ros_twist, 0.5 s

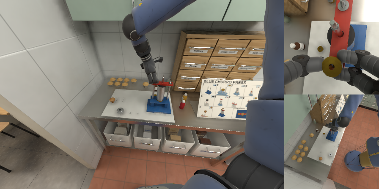R 679 -255 281, 13 -42 -90, -92 29 -27, 12, tips 0 -21 158, 15 17 159, -15 11 159. Base. Head -14 40. Camera 139 -26 632, 74 -18 -65, -24 -97 0

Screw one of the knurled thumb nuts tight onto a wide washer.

twist: {linear: {x: 0.003, y: 0.003, z: -0.022}, angular: {x: 0.00, y: 0.00, z: 0.00}}
gripper: {position: 0.000}
thumb: {thumb_x: 0.000, thumb_y: -0.003, thumb_z: 0.003}
index: {index_x: 0.000, index_y: 0.003, index_z: 0.002}
middle: {middle_x: 0.000, middle_y: 0.000, middle_z: 0.000}
cmd_vel: {linear: {x: 0.000, y: 0.000}, angular: {z: 0.000}}
head: {pan: 0.00, tilt: 0.00}
